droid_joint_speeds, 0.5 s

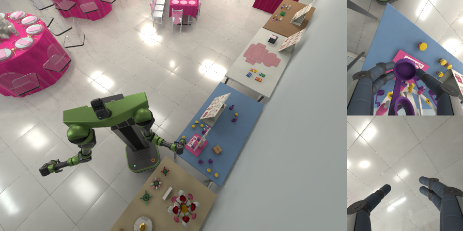R joints 85 23 71 -41 -90 -88, 51 -768 138, 0 -9 -100, 100 5 -1, 59, tips 0 -39 145, 12 37 146, -12 38 147. L joints 47 -9 116 -56 -105 -88, 205 541 194, -12 26 -96, -87 44 23, 40, tips 0 30 145, 12 -28 146, -12 -27 146. Torso joints 682. Base. Camera 582 280 1746, -43 15 -89, 29 96 2

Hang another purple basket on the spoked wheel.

[0.00, 0.00, 0.03, 0.00, -0.02, -0.02, 0.53, 0.000, 0.000, 0.000, 0.000, 0.000, 0.000, 0.000, 0.000, 0.000, 0.00, 0.01, 0.02, -0.01, -0.02, -0.02, 0.80, 0.000, 0.000, 0.000, 0.000, 0.000, 0.000, 0.000, 0.000, 0.000, -0.013, 0.000, 0.000, 0.000]
